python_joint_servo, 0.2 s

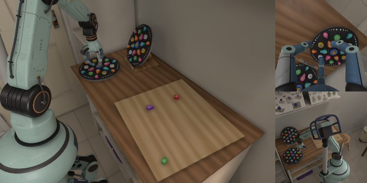R joints -43 22 106 -8 45 -44, 339 324 128, 1 2 -100, -3 100 2, 60, tips 0 -38 147, 32 19 147, -33 19 146. Torso joints 258. Base. Camera 66 -633 721, 37 66 -66, 85 -52 -5
arm.servo_j([-0.742, 0.383, 1.849, -0.134, 0.780, -0.767])
arm.gripper.move(0.060)
arm.move_thumb(0.000, -0.038, 0.147)
arm.move_index(0.032, 0.019, 0.147)
arm.move_middle(-0.033, 0.019, 0.146)
torso.move(0.258)
base.move(0.000, 0.000, 0.000)

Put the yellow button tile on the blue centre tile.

arm.servo_j([-0.682, 0.228, 2.007, -0.132, 0.790, -0.827])
arm.move_index(0.033, 0.019, 0.147)
arm.move_middle(-0.033, 0.019, 0.147)
